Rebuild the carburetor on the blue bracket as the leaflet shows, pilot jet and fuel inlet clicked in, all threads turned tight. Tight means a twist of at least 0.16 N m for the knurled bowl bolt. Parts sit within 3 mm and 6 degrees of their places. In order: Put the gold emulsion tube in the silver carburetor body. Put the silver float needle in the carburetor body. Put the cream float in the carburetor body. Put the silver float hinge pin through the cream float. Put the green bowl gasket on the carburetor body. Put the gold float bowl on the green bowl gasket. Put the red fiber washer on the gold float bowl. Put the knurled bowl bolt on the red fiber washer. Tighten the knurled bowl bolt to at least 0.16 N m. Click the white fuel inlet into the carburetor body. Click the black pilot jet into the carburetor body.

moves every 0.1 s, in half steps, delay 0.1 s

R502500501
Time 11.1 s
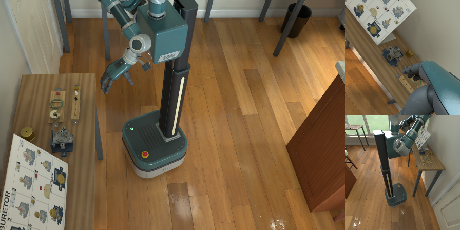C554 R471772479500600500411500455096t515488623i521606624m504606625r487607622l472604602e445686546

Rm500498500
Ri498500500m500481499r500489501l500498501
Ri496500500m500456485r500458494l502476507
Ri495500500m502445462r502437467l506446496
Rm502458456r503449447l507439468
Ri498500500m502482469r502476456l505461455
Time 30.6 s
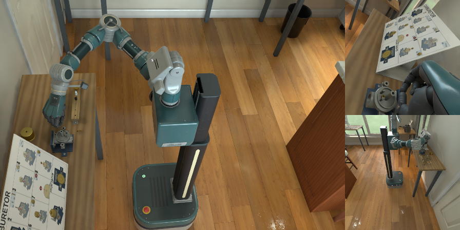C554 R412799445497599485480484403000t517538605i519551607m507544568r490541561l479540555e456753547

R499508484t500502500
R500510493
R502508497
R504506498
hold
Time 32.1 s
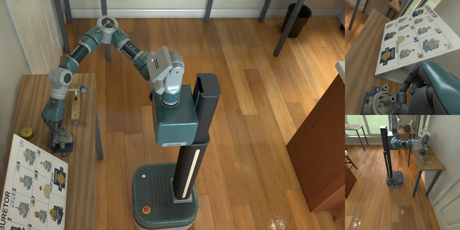C554 R412801442497599484480484403000t517539606i519551607m507544568r490541561l479540555e454753544

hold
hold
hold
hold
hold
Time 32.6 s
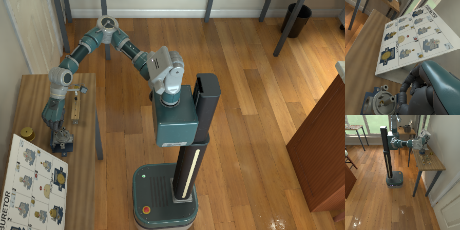C554 R412801442497599484480484403000t517539606i519551607m507544568r490541561l479540555e454753544

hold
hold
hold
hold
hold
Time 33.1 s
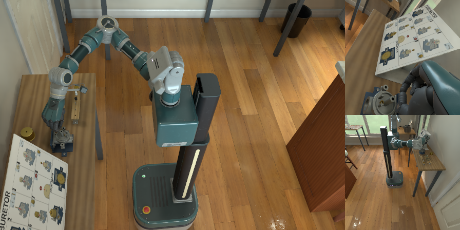C554 R412801442497599484480484403000t517539606i519551607m507544568r490541561l479540555e454753544

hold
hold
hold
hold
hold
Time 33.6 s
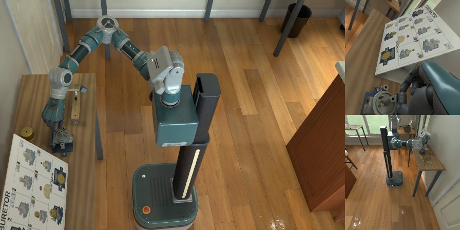C554 R412801442497599484480484403000t517539606i519551607m507544568r490541561l479540555e454753544

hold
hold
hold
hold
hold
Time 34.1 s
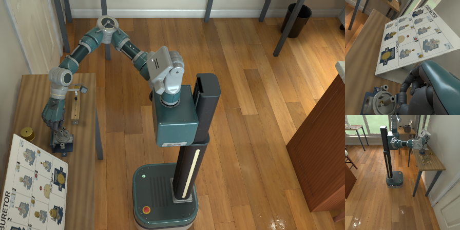C554 R412801442497599484480484403000t517539606i519551607m507544568r490541561l479540555e454753544

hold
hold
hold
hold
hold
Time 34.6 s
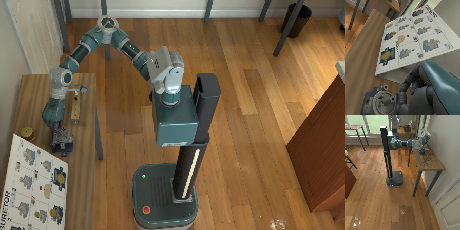C554 R412801442497599484480484403000t517539606i519551607m507544568r490541561l479540555e454753544

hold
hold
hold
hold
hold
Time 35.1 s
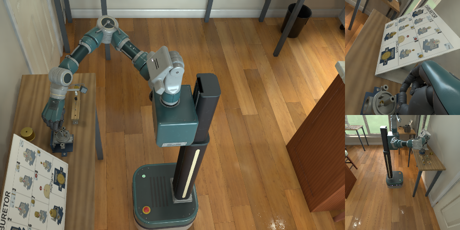C554 R412801442497599484480484403000t517539606i519551607m507544568r490541561l479540555e454753544

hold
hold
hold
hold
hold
